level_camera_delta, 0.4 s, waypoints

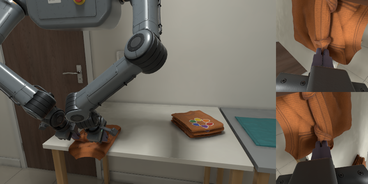R -163 416 740, 14 75 64, 16 -66 74, 4. L -300 416 767, 13 75 64, -16 66 -74, 6. Base. Camera 467, -1 26 96, 100 2 0

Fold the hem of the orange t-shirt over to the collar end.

R500501497500500500496 L500501500500500500499 B500500500
